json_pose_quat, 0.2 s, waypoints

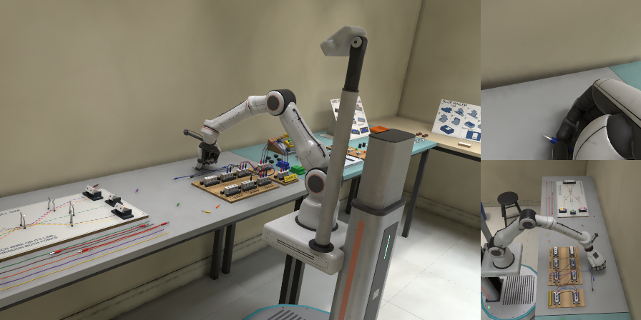R 802 -65 -2, 14 10 -99, 58 -82 0, 0, tips 24 54 155, 26 77 157, 9 61 105, -14 57 94, -31 56 84. Base. Camera -763 1511 785, 61 -73 -31, -74 -66 12
{"arm": {"position": [0.802, -0.065, -0.002], "rotation": [0.024, -0.950, -0.301, -0.082], "gripper": 0.000, "thumb": [0.024, 0.054, 0.155], "index": [0.026, 0.077, 0.157], "middle": [0.009, 0.061, 0.105], "ring": [-0.014, 0.057, 0.094], "little": [-0.031, 0.056, 0.084]}, "base": [0.000, 0.000, 0.000]}

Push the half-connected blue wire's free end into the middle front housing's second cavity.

{"arm": {"position": [0.801, -0.065, -0.004], "rotation": [0.025, -0.950, -0.301, -0.081], "thumb": [0.025, 0.057, 0.153], "index": [0.027, 0.073, 0.155], "middle": [0.009, 0.061, 0.102], "ring": [-0.014, 0.057, 0.091], "little": [-0.030, 0.056, 0.082]}}
